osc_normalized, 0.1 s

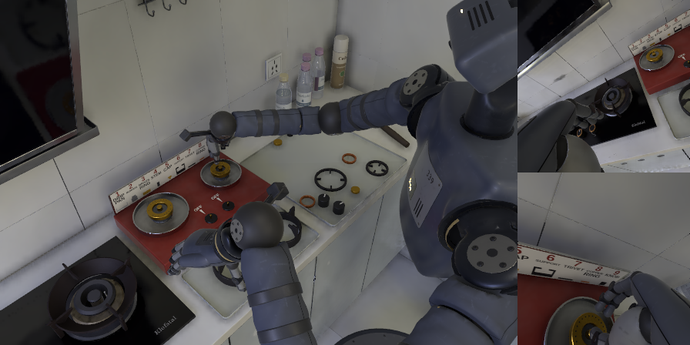R 600 -427 139, 1 0 -100, 35 -94 0, 21, tips 16 30 123, 23 65 125, 6 66 124, -10 40 65, -21 39 59. L 494 150 365, 0 0 -100, -91 41 0, 96, tips 15 12 123, 21 -106 124, 4 -106 125, -13 -107 122, -28 -104 102. Base. Camera 357 603 1026, 8 -73 -67, -100 -8 -3

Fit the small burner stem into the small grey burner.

[-0.086, -0.105, -0.001, 0.002, -0.007, -0.110, 0.35, 0.000, 0.000, 0.000, 0.000, 0.000, 0.000, 0.000, 0.000, 0.000, 0.000, 0.000, 0.000, 0.000, 0.000, 0.000, 0.000, 0.000, 0.000, 0.000, 0.000, 0.000, -1.00, 0.000, 0.000, 0.000, 0.000, 0.000, 0.000, 0.000, 0.000, 0.000, 0.000, 0.000, 0.000, 0.000, 0.000, 0.000, 0.000, 0.000, 0.000]
